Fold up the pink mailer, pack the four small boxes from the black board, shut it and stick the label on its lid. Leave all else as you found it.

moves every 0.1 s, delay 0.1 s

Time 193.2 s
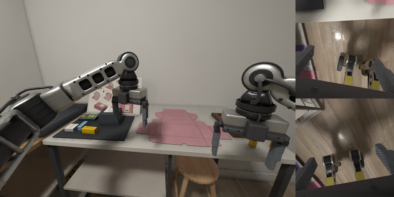C516 R563561314500600500593500464110e605537263 L485553350500600500593500463110e428529318 E522516

hold
R500497500 L500497500
R500491500e500491500 L500491500e500491500
R500482500e500482500 L500482500e500482500
R500476500e500477500 L500476500e501477500
R500476500e499478500 L500476500e501478500
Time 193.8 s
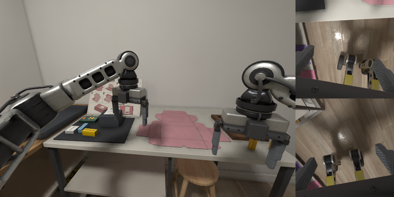C516 R563560314500600500593500463110e605536264 L485552350500600500593500463110e428528318 E522516

R500479500e499480501 L500479500e501480500
R500481500e500481500 L500481500e500481500
R500481500e500481500 L500481500e500481500
R500484500e501483500 L500484500e499483500
R500492500e501489499 L500492500e498488500
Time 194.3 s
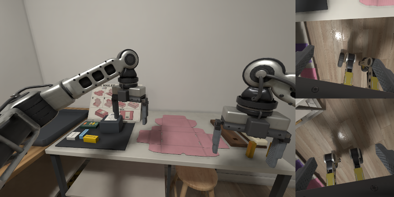C516 R563559314500600500593500464110e605536264 L485551350500600500593500463110e428528318 E522516

hold
R500501500
hold
hold
R509505496507500497460e514495486 L500499500
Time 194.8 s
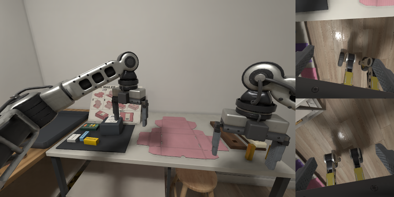C516 R563561314500600500593500464110e605536263 L485553350500600500593500463110e428529318 E522516

R519511492514500494500e527491471
R524514490516500494500e531491463
R523514490516500494500e527493463
R523513491516500493500e524500464
R523513490516500493500e521507465
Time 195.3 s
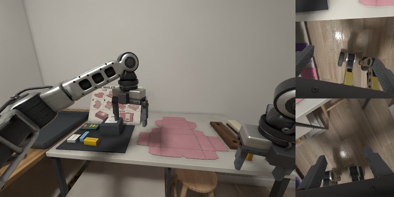C516 R575568309511595528593500463070e619534246 L485553350500600500593500463110e428529318 E522516

R523513490516500494500e518509464
R521512491515500494500e515510466
R513507495509500496500
hold
R500500500500500500500
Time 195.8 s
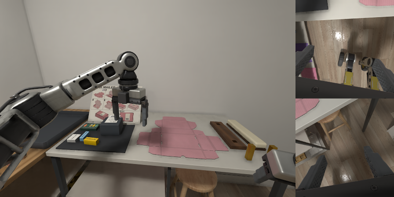C516 R583572306518586547593500464070e626537233 L485553350500600500593500463110e428529318 E522516

hold
hold
L501500500
L502501501501501499500
L504503503502502498500
L506504505504503498500
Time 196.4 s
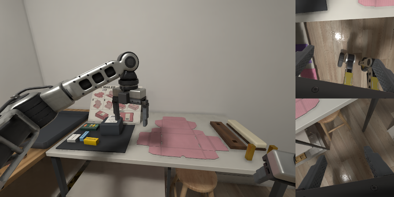C516 R583572306518587547593500464070e626537233 L485553350501600501593499462110e428529318 E522516

L509505506505503497500
L512506507506504496500
L513506509507506495500e498502500
L516507511508507494500e497500499
L518508512510508494500
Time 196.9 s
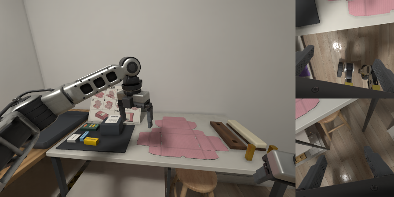C516 R583572306518587547593500464070e626537233 L492557355509599513589498454110e427530318 E522516

L520507512512510493500
L522506511513511492500
R500500500 L525505511514512492500e496503499
L528504511515514492500e496504499
L529502509516516491500e496504499
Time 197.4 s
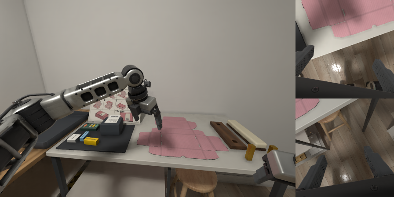C516 R583572306518587547593500464070e626537233 L504560361527591532576501435110e426533318 E522516

L531501506517517491500e495507499
L533499502519519490500e496506499
L535497498520521490500e496507499
L535494497523522491500e495510499
L534492499529523493500e498510500
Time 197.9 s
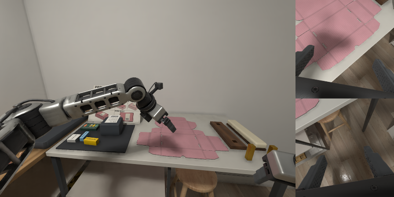C516 R583572306518587547593500464070e626537233 L522559362555569547549518415110e424537317 E522516

L530491503535523497500e499509500
L525491505538522501500
L523492502540521504500
L524492494541522505500
L525494484542524506500
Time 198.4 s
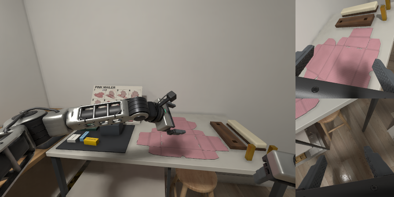C516 R583573306518587546593500463070e626537233 L537554362576535555513575435110e425542318 E522516

L524496475543525506500
L524498466543526505500e501509500
L523494458541527502500e500505500
L520488452536530500500e503497501
L515488448531532499500e501493502
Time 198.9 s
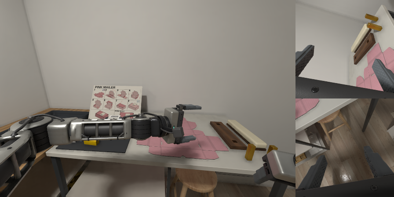C516 R583572306518587546593500464070e626537233 L550551343596508527491599505110e425544318 E522516

L507491448531532501500
L498491456542529504500
L491485473557522501500
L487480488564515497500
L486480496564511495500
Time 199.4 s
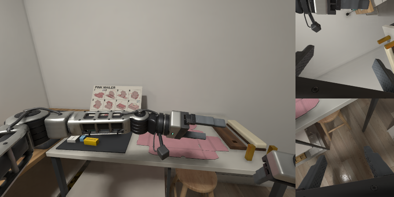C516 R583573306518587546593500464070e626537233 L548544324599510487505557582110e424540317 E522516

L486483500563510495500
L486487503562510497500
L485489506561509498500
L485490509559509499500
L485492512557508501500
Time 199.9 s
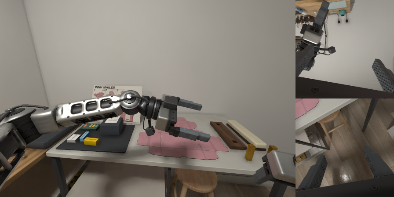C516 R583573306518587546593500464070e626537233 L541537326597523487523449583110e419538315 E522516

L484493515555507503500
L483497514554508506500
L482510511551510513500
L481532504542512521500e497496498
L479548497530510527500e500500500
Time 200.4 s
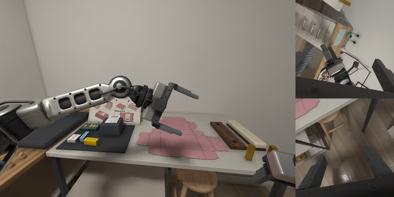C516 R583573306518587546593500463070e626537233 L531541332588547502547412504110e416535313 E522516

L476553496522507529500e502501501
L474547499519506528500e504501502
L473540502518504527500e503500502
L472532505516503524500e504501502
L473525507515502522500e503501502
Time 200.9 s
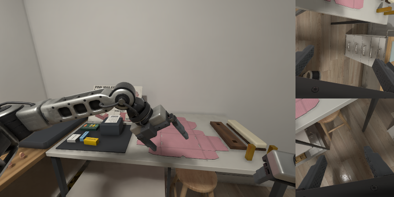C516 R583572306518587546593500464070e626537233 L517565332556581518582450471110e416536313 E522516

L474520509514501519500e502501501
L476514509513500517500e502500501
L478509509512500515500e503500501
L482507508510500513500e502499501
L484505507509499511500e501500501
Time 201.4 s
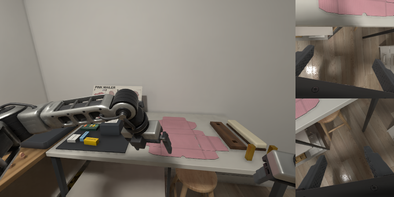C516 R583572306518587546593500463070e626537233 L505572337530588537592485463110e417536314 E522516

L487502505507499509500e501500501
L489501504506499507500e502501501
L492501504504500505500
L496500502503500503500
L498500501
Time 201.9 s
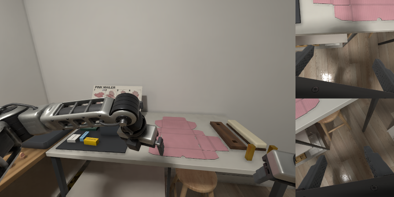C516 R583572306518587547593500464070e626537233 L499573339519587546593500463110e418536314 E522516

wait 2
L500500500
hold
B501500497
B505500488
B511500476
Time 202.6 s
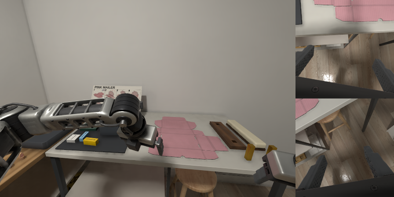C516 R583572306518587547593500463070e626537233 L499573339519586547593500463110e418536314 E522516

R501501500 B517499463
B522499451
L502500500 B526499441
R501500500 B530498434
B532498428
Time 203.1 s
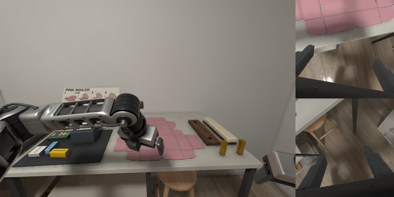C516 R583572306518587547593500464070e626537233 L500573339519586547593500463110e418536314 E522516

B534498424
B534498423
B534497424
B532497427
B530498432
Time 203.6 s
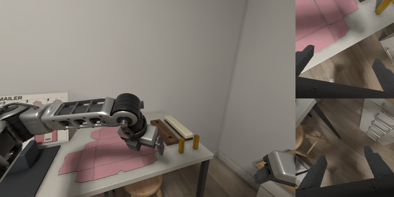C516 R583572306518587547593500464070e626537232 L500573339518587547593500463110e418536314 E522516

B527499439
B523499449
B518499460
B512500472
R499500500 L499500500 B506500485
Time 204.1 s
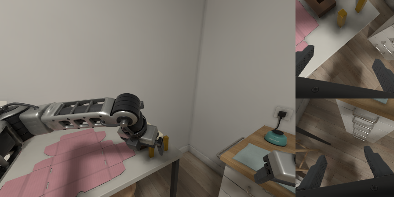C517 R583573306518587546593500464070e626537232 L500573339518587547593500463110e418536314 E522516

L498500500 B502500498
R499500500 B500500510
B500500520
B500500529
R499500501 L499500500 B500500539
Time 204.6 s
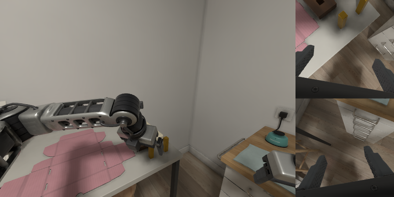C516 R583573306518587546593500464070e626537233 L499573339518586547593500463110e418536314 E522516

B500500548
B500500556
L499500500 B500500562
B500500569
L499500500500499500500 B500500574
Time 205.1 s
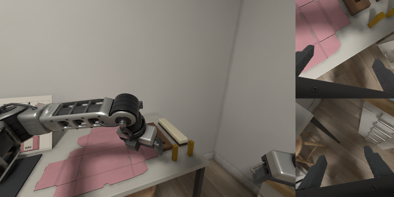C516 R583573306518587546593500463070e626537233 L499573339518586547593500463110e417536314 E522516

B500500578
B500500580
R499499501 B500500581
B500500581
R500500500 B500500579
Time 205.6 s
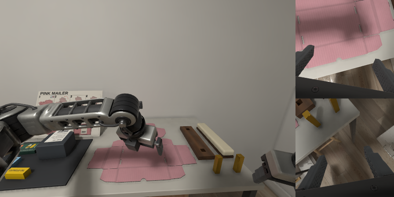C516 R583572306518587546593500464070e626537234 L499573339518586547593500464110e417536314 E522516

B500500576
B500500572
B500500567
B500500561
B500500553
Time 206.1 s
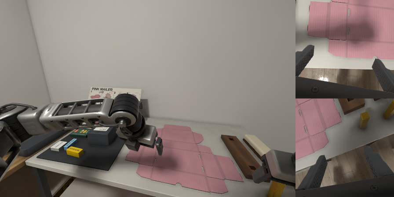C516 R583573306518587546593500463070e626537233 L499573339518586547593500464110e418536314 E522516

L501500500 B500500545
B500500535
R501500499 B500500526
B500500516
R501500499 L501500500500501500500
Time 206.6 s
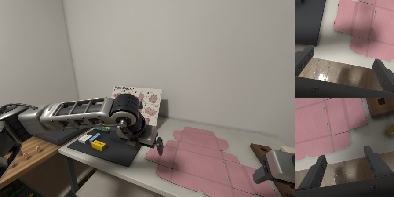C516 R583573306518587546593500463070e626537233 L499573339518586547593500464110e418536314 E522516

hold
hold
hold
hold
E490511
E466535
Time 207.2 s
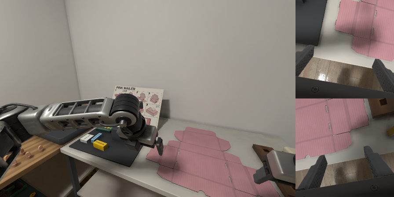C517 R582572306518587547593500464070e626537234 L498573339518586547593500464110e417536313 E522517

E438565
E419584
E422581
E445557
hold
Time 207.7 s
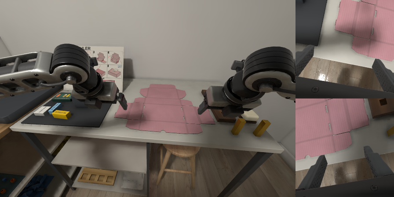C538 R550564330501587550600500498070e616529277 L460564332501586550600500498110e392527281 E502537

hold
hold
hold
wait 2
R504500520502500500460 L500500524502500500460
R508499541504500500460 L500499548505500500460
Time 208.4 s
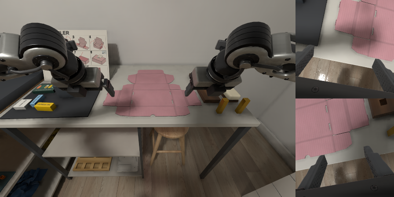C540 R546563333499586550600500502070e614528282 L456563332499586551600500501109e391527278 E500540

R511500550505500500460 L500500558506500500460
R511499549505500500462 L500500558506500500460
R510499549506500500500 L500502557506500500460
R510502550506500500500 L500507557506500500470
R510507549506500500500 L500517553507500500500
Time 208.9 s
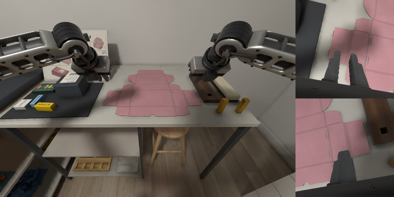C540 R551563359499582558600500502000e609530287 L456563362499581559600500502003e401529287 E500540

R510513546506500500500 L500527549507500500500
R508522542506500500500 L500536542507500500500
R507530538506500500500 L500543536506500500500
R506536532505500500500 L500547532506500500500
R506539528505500500500 L501544529506501501500
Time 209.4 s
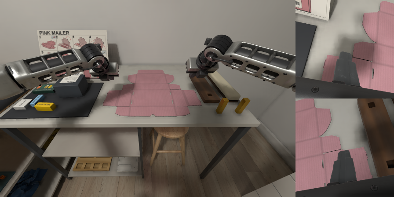C540 R556574382499576565600500501000e602537292 L455581385499574567600500502000e411539294 E500540

R506541527506499500500 L501528518504501501500
R505539525506499500500 L500510506502500500500
R503524515
L500501499
hold
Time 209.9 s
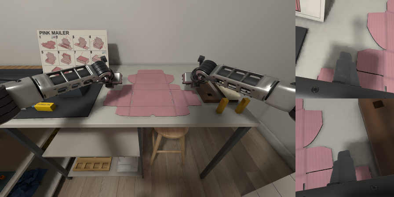C540 R558590393499571570600500502000e597544294 L455590392499571571600500502000e414543295 E500540

hold
R500510500 L500510500
R500519500 L500518500
R499521499 L500520499
R499514498 L500514498
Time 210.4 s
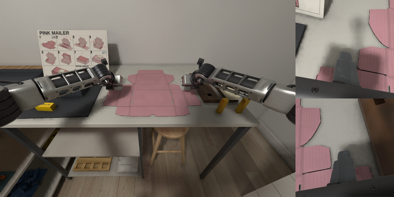C540 R558596393499571570600500502000e597547294 L456595391499571570600500502000e414546295 E500540

R500508494 L500508494
R500504488 L500504488
R497504474 L497504475
R494504462 L493504463
R491505458 L491504458
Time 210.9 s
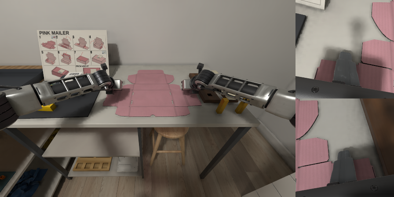C540 R557597386499570571600500502000e603548290 L455597384499570571600500502000e407547290 E500540

R491505459 L491504459
R491505459 L491504459
R492505458 L491504459
R492504458 L491504459
R492505460 L491504461
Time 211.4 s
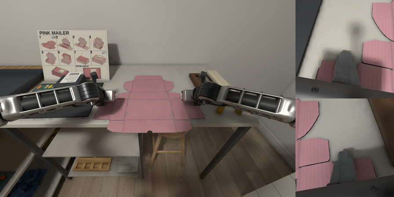C540 R553597365499569572600500502000e611549282 L451597363499570572600500502000e394547279 E500540

R493504469 L492504469
R495504479 L495504479
R498504489 L498504489
hold
hold
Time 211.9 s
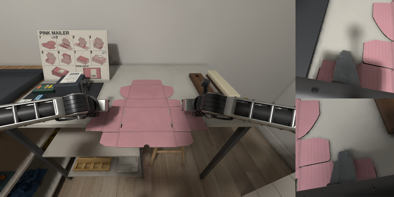C540 R551597354499570571600500502000e613549279 L448597352499570571600500502000e389546274 E500540

hold
R493492494500507500540 L500491498497501496500
R484482490501514500540 L501480498495501491500
R473481487502517499540e470502529 L502476499493501487500
R467491484502517499540 L504482499492502485500
